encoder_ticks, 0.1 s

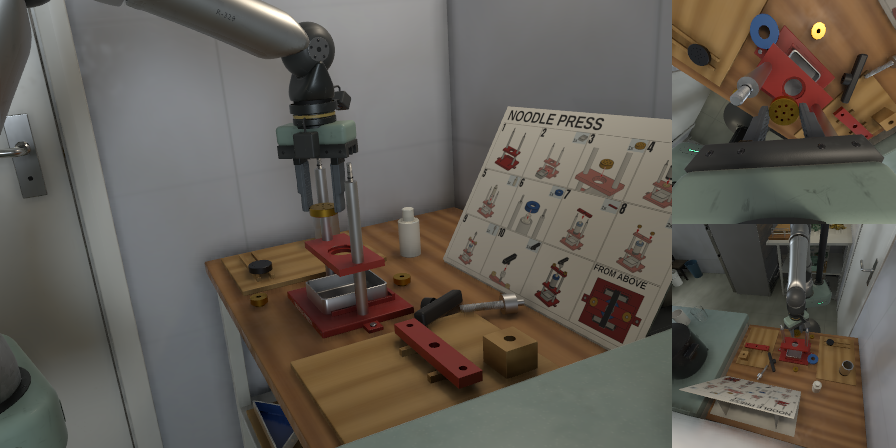R joints 19 23 6 94 -2 64 -38, 541 -135 173, -1 0 -100, 42 -91 0, 43. Torso joints 377. Base. Camera 10 -795 395, 61 73 -29, 74 -66 -10
2268,2307,2111,3115,2020,2775,1613,43,377,0,0,2048

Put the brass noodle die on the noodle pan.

2278,2349,2116,3104,2011,2740,1566,33,377,0,0,2048
